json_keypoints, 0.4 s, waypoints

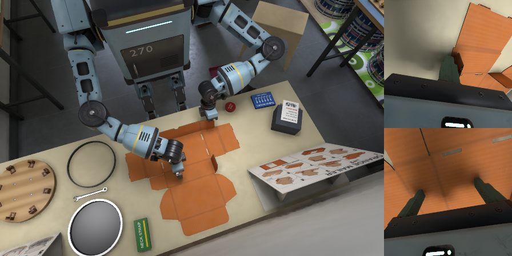R 508 -50 855, 0 0 -100, -100 1 0, 110. L 359 166 864, 29 -1 -96, 96 -1 29, 0. Base. Camera 787 -59 1873, -39 12 -91, 32 95 -1
{"right": {"points": [508.1, -50.4, 974.8, 573.1, -51.4, 854.8, 443.4, -49.5, 854.7]}, "left": {"points": [324.5, 167.3, 979.0, 368.8, 166.3, 867.0, 349.7, 166.5, 861.2]}, "base": [0.0, 0.0, 0.000]}

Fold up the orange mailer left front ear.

{"right": {"points": [505.8, -50.8, 960.8, 571.9, -51.7, 841.4, 442.0, -50.1, 840.2]}, "left": {"points": [392.3, 139.7, 994.3, 420.9, 139.3, 877.4, 400.9, 139.5, 874.2]}, "base": [0.0, 0.1, 0.000]}
